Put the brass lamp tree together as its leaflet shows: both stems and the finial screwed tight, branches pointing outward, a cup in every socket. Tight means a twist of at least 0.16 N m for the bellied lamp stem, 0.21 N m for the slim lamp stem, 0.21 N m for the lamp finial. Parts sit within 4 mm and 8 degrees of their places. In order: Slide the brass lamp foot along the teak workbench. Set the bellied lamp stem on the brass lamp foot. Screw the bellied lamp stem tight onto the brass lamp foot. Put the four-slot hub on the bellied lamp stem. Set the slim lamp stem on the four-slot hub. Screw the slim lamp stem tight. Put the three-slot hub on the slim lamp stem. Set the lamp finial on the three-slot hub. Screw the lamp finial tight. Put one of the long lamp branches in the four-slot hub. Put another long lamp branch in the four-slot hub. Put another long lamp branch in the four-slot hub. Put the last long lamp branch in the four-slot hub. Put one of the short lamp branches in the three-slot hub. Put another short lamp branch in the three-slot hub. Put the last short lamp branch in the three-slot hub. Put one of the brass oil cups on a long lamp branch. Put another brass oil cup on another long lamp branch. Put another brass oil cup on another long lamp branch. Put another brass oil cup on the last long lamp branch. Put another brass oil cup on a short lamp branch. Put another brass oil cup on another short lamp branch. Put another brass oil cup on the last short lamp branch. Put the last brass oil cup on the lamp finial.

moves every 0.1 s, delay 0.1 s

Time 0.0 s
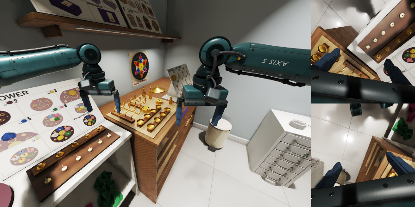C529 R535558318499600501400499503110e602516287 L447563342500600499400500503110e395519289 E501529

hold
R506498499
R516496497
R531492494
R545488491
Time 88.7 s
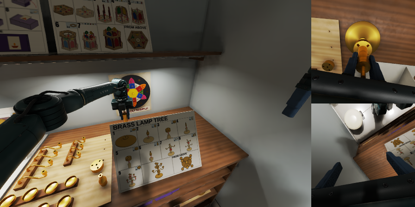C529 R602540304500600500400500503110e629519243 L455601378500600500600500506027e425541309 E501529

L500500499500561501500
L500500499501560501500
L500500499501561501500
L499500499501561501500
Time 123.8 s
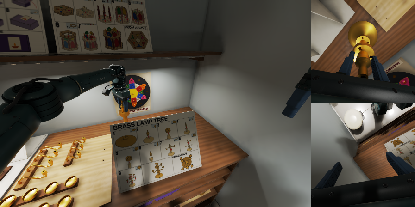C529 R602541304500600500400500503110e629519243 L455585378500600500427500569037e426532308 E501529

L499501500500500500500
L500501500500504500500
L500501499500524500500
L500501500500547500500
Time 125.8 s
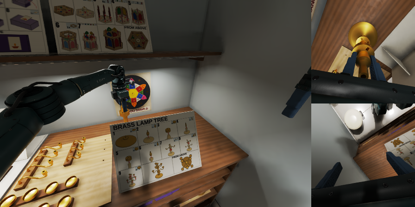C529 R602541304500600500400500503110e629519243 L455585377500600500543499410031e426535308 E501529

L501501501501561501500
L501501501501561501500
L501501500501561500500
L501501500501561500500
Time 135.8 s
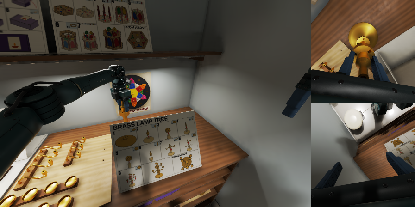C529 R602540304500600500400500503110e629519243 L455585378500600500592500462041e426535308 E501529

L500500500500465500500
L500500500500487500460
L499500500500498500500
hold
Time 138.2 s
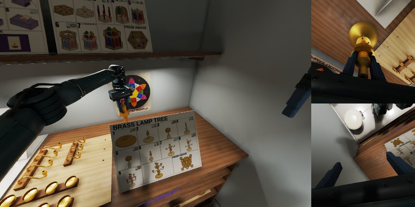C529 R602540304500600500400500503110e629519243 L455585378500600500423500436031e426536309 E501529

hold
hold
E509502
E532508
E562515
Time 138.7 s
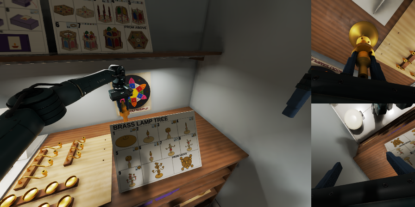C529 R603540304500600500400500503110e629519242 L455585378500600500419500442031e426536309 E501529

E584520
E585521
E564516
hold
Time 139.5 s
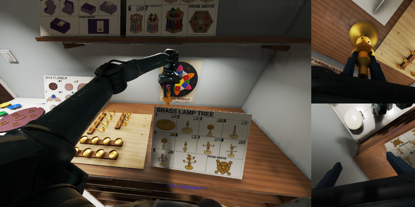C535 R625538257500600500410500543110e625517190 L520583384500600500402500480031e465534332 E525535

hold
L500500500500501500517
hold
hold
hold
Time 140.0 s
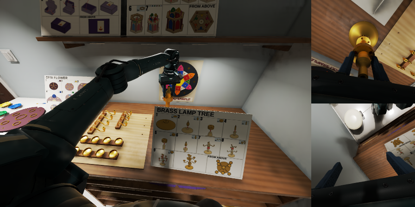C535 R625538257500600500410500543110e625517190 L520583384500600500402500480046e465534332 E525535

L500500500
L501498495
L502494489
L502490482500499500500e487491501
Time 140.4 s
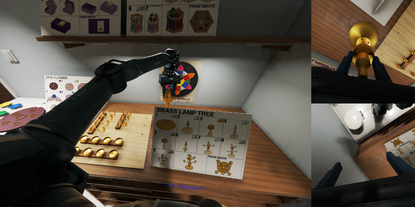C535 R625538257500600500410500543110e625517190 L520582382500600500402500481048e465534332 E525535

L501489475500497500500
L490495474500489500500
L474505478499478500500
L457515484499466500500
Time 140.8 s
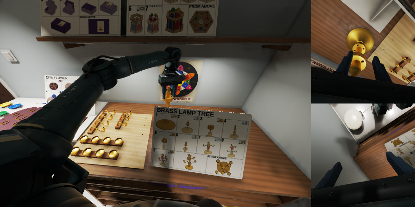C535 R625538257500600500410500543110e625517190 L518579373500600501405500470048e456531333 E525535

L446523487499459501480
L440527488500455501500
L439529488500454501500
L440528490500455500500
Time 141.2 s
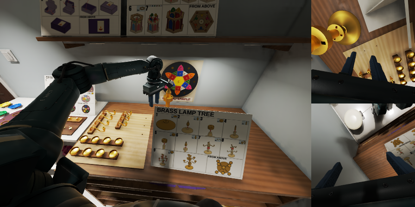C535 R625538257500600500410500543110e625517190 L496589367498600501437500422030e433534332 E525535

L440527494500455500500
L441526502500456500500e459508480
L443524511500458501500e467506481
L443524518501460501500e473508483
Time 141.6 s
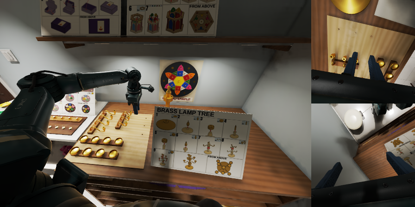C535 R625538257500600500410500543110e625517190 L471600366498600500496500400028e412539324 E525535

L443524523501461501500e480507486
L443523526501462501500
L444522527501462500500
L443523527502462500500
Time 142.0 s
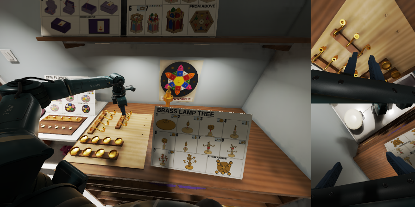C535 R625538257500600500410500543110e625517190 L447610376496600500551502414028e403542318 E525535

L444522527502462501500
L452519524502467501500
L464515518502475501500
L479509510501486501500
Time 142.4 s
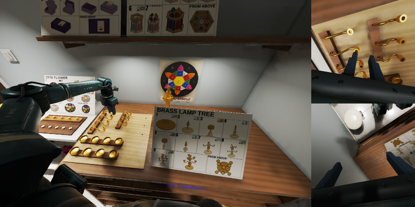C535 R625538257500600500410500543110e625517190 L424619387495600500588504453028e403546317 E525535

L492503504
L500500501501499500500
hold
hold
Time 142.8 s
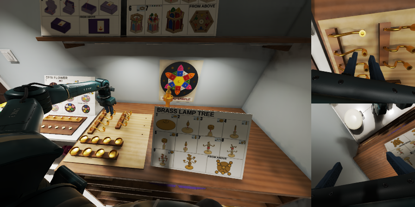C535 R625538257500600500410500543110e625517190 L421620388495600501591505458028e403547318 E525535

L500503500
L500506500
L501511499
L501514499500501500500
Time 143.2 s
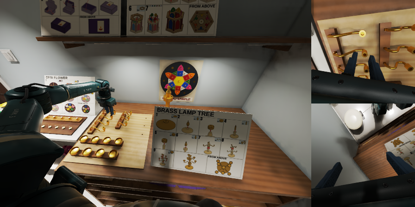C535 R625538257500600500410500543110e625517190 L421621388495600501591505458028e403547318 E525535

L501516498499501501500
L500516499
L500513499
L500509499
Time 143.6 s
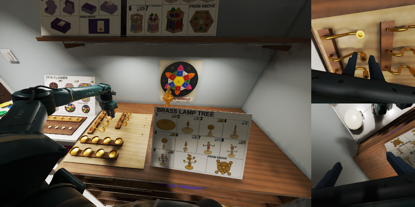C535 R625538257500600500410500543110e625517190 L422629387494600500590505457028e404550319 E525535

hold
hold
hold
L500500500500500500472
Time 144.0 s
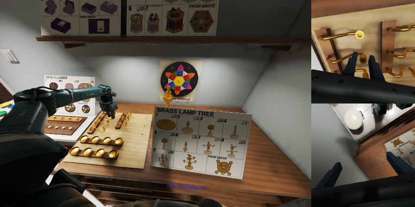C535 R625538257500600500410500543110e625517190 L422629387494600500590505457028e405550319 E525535

hold
hold
hold
hold
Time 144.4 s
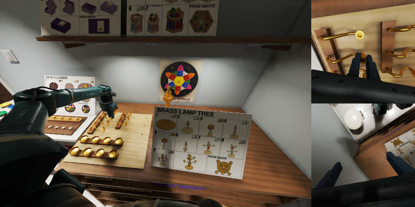C535 R625538257500600500410500543110e625517190 L422629387494600500590505457015e405550319 E525535

hold
L500498500
L500494500
L500487500
L500482500
L500477500501495500500
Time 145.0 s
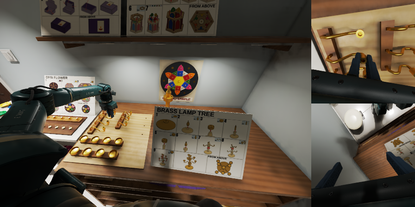C535 R625538257500600500410500543110e625517190 L422625387494600500590505457015e404548318 E525535

L500474501501486500500
L501471502501475499500
L501468503501464499500e499488500
L501468504502457499500e501489501
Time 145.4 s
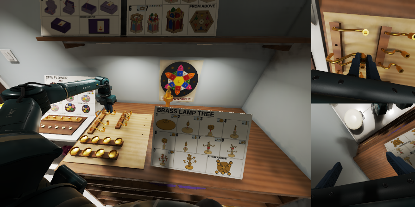C535 R625538257500600500410500543110e625517190 L422615388495600501598505482015e402546317 E525535

L502471505502454499500e503491502
L503477506502453498500e504493504
L503482507501453498500
L503486507501452499500
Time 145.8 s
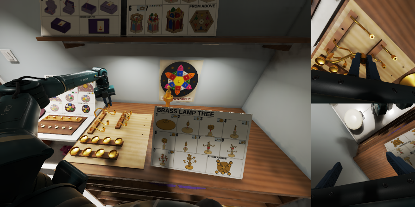C535 R625538257500600500410500543110e625517190 L423604390496600501589503546015e403542318 E525535

L503488508501453499500
L503487508501453499500
L503487508501453498500
L503488508501453499500
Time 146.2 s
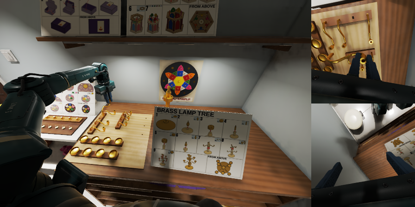C535 R625538257500600500410500543110e625517190 L424599393498600500539501592015e406541320 E525535

L503488507500452499500
L504488508500452499500
L503488508500453498500
L503489507500458498500e509492504
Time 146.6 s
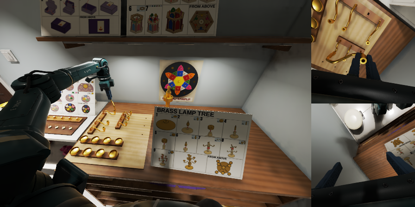C535 R625538257500600500410500543110e625517190 L426594396499600500472499596015e410539322 E525535

L502492505500467499500
L501494503500479500500
hold
L500499500500498499500
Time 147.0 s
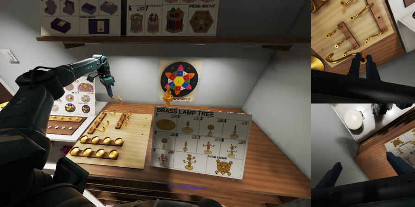C535 R625538257500600500410500543110e625517190 L426590398499600500435499576015e413537324 E525535

hold
hold
B500500496
B501498483
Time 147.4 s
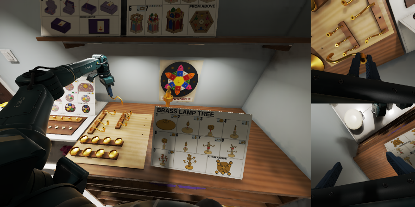C535 R625538257500600500410500543110e625517190 L426590398500600500435500576015e413537324 E525535

B502496466
B502494450
B503492438
B503491432
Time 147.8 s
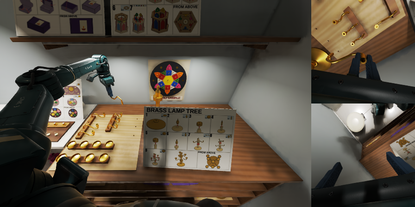C535 R625538257500600500410500543110e625517193 L426591398500600500435500576015e410537322 E525535

B503491432
L500500500 B503492438
B503494448
B502496464
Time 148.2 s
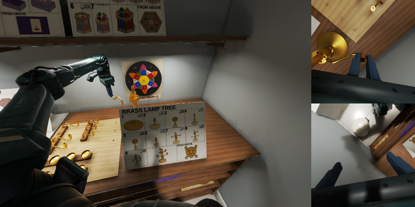C535 R625538257499600500410500543110e625517190 L426590398500600500435500576015e413537324 E525535

B501498481
hold
hold
hold
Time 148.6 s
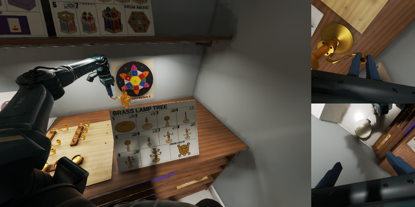C535 R625538257500600500410500543110e625517190 L426591398500600500435500576015e413537324 E525535

hold
hold
L501502498
L503504496500499500500
L507508494
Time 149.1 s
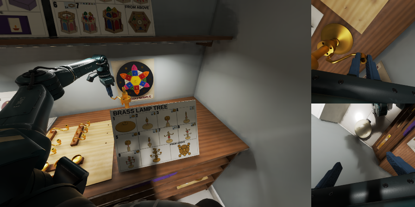C535 R625538257500600500410500543110e625517190 L427591398500600500435500576015e412537324 E525535

L511511492
L511511493
L509508495
L505504497
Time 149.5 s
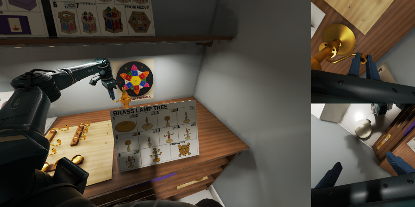C535 R625538257500600500410500543110e625517190 L431595395500600501435499576015e410539322 E525535

hold
L500500500
hold
L500500500
L499502500499501500500
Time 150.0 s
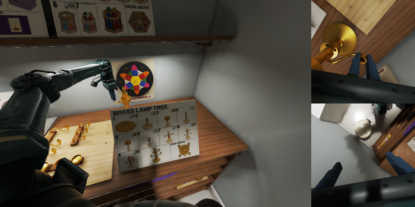C535 R625538257500600500410500543110e625517190 L431596395500600501434500575015e410539322 E525535

L498504500499501501500
L499505500
L499505500
L499505500
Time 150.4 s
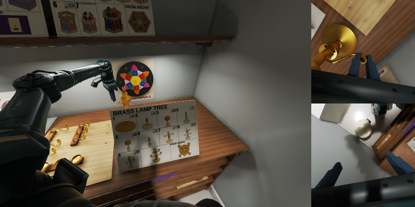C535 R625538257500600500410500543110e625517190 L431598395499600500435500576015e410539323 E525535

L499504500
L500504500
L500505500
L500506500
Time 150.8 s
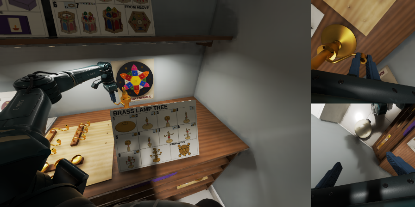C535 R625538257500600500410500543110e625517190 L431600395499600500435500576015e410540323 E525535

L500505500
L500503500
L500501500
hold
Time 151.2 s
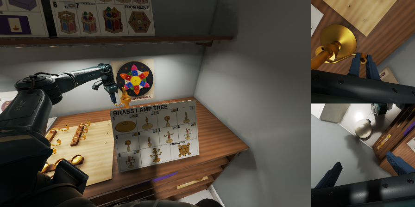C535 R625538257500600500410500543110e625517190 L431601395499600499435500576015e410541323 E525535

hold
L500506500
L500511500
L500510500
L500505500499500500513
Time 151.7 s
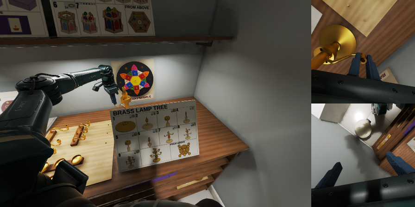C535 R625538257500600500410500543110e625517190 L431604395499600500435500576015e410541323 E525535

hold
hold
L501500500
hold
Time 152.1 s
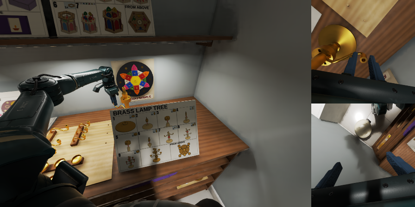C535 R625538257500600500410500543110e625517190 L431605394499600499435501576028e411542323 E525535

hold
hold
L500492500
L500484500
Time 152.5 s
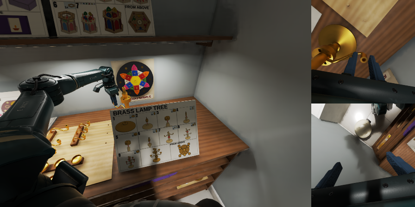C535 R625538257500600500410500543110e625517190 L431605394499600499435501576028e411542323 E525535

L500481500
L499484500
L500491500
L500497500
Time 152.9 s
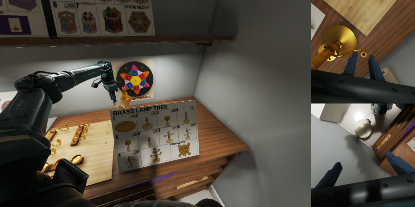C535 R625538257500600500410500543110e625517190 L431598395499600499435500576028e411540323 E525535

hold
hold
B500500501
B499501510
B499503525
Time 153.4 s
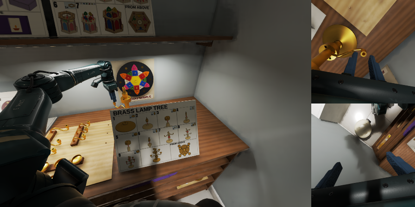C535 R625538257500600500410500543110e625517190 L431598395499600499435500576028e411539323 E525535

B498505542
B497507556
B496508565
B496509568
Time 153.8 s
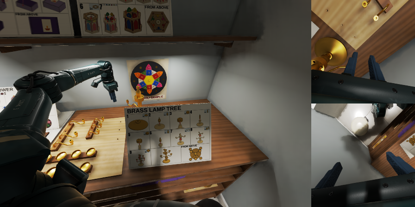C535 R625538257500600500410500543110e625517190 L431598395499600499435500576028e411539323 E525535

B496508566
B496507558
B497505546
B498504529
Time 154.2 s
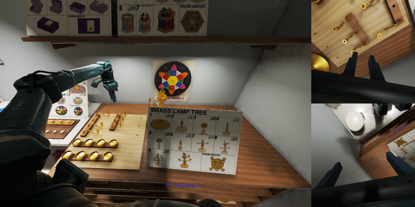C535 R625538257500600500410500543110e625517190 L431598395500600499435501576028e411539323 E525535

B499501512
hold
hold
hold
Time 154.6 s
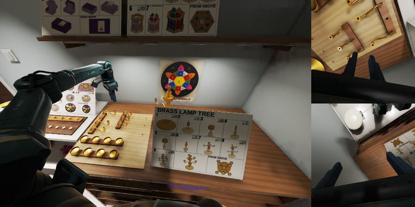C535 R625538257500600500410500543110e625517190 L431598395499600499435501576028e410540323 E525535

hold
hold
hold
L500500500500502500500
L499503501501509500500
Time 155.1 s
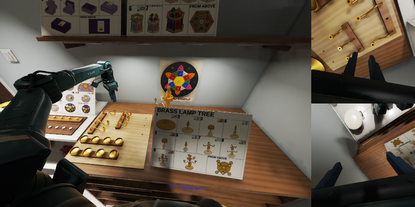C535 R625538257500600500410500543110e625517190 L431598395499600499435501576028e411540323 E525535

L498507502502519500500
L496511503503532501500
L495513504504541502500
L494515505505546503500
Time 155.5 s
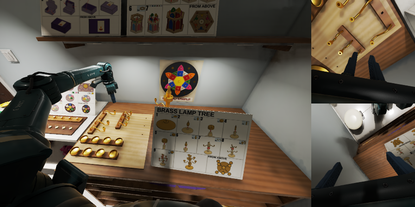C535 R625538257500600500410500543110e625517190 L430600395499600501457499590028e410541323 E525535

L495515505505547503500
L494515505504547504500
L494515505504547505500
L495515505505546505500
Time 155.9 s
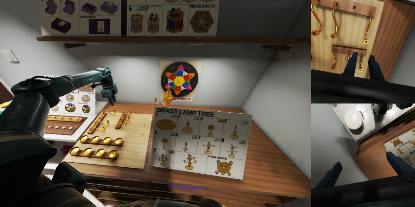C535 R625538257500600500410500543110e625517190 L428606397498600508523493597028e408543321 E525535

L495515505505547506500
L495514505504547508500
L495515505504547509500e497502498
L495515505504546509500e497501497
